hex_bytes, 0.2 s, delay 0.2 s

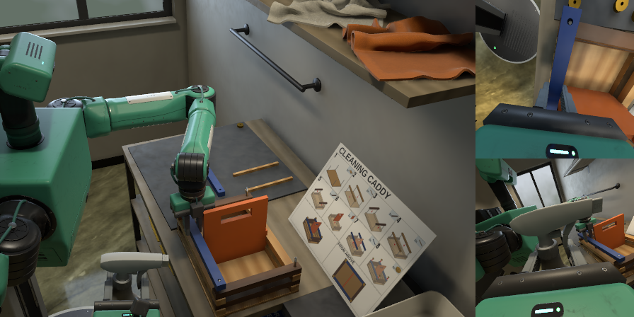R -192 706 612, -18 1 98, 97 17 18, 51. L -97 898 954, -1 100 0, 92 1 39, 23. Base. Camera 1018, 2 57 82, 100 -3 0

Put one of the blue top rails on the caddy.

80080080080080080094C7FB80083C800800800FFF800800800
